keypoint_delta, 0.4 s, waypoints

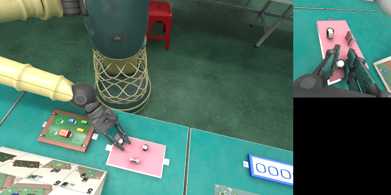R -48 600 137, 56 67 -50, -67 0 -74, 21. Camera 1429, 7 87 49, 100 -8 0

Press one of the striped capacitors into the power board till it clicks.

R500493500486500484514500515
